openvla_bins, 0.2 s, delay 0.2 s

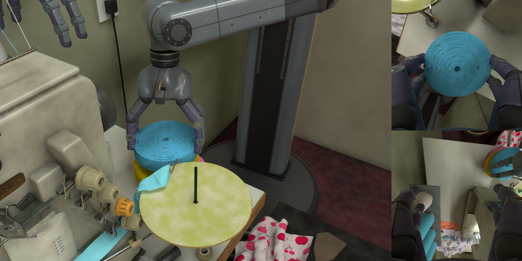R -310 -206 741, -1 80 61, 89 28 -36, 151, tips 22 -87 176, 22 87 176, -22 87 176, -22 -87 176. L -65 21 837, -2 87 49, -100 -6 6, 125, tips 22 74 177, 22 -70 176, -22 -70 176, -22 73 176. Camera 651, 1 -80 -61

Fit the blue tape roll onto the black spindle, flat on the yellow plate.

128 128 128 128 128 128 255 128 128 128 128 128 128 128 128 128 128 128 128 128 125 126 128 128 128 185 128 128 128 128 128 128 128 128 128 128 128 128
